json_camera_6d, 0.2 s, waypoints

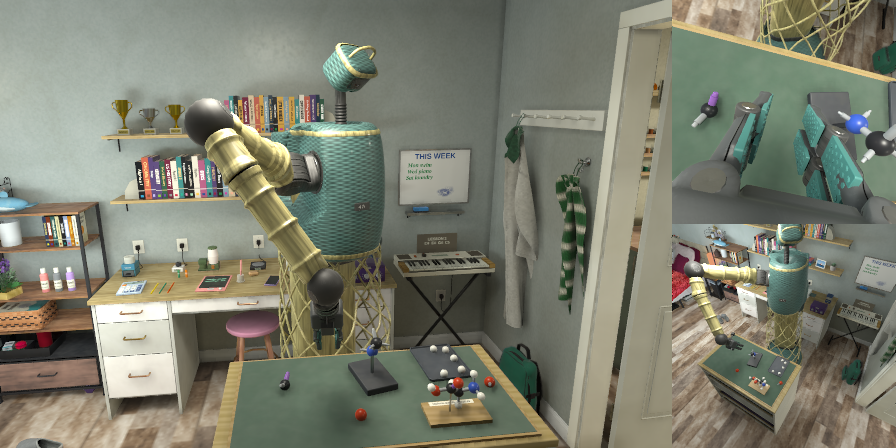R -21 308 1250, 2 69 72, 100 -4 2, 36. Camera 769, -1 -97 -25
{"arm": {"position": [-0.021, 0.308, 1.250], "rotation": [-0.043, -0.718, 0.695, 0.999, -0.042, 0.018], "gripper": 0.036}}

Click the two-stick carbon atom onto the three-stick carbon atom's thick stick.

{"arm": {"position": [-0.061, 0.333, 1.262], "rotation": [0.028, -0.753, 0.657, 0.998, -0.012, -0.056], "gripper": 0.036}}
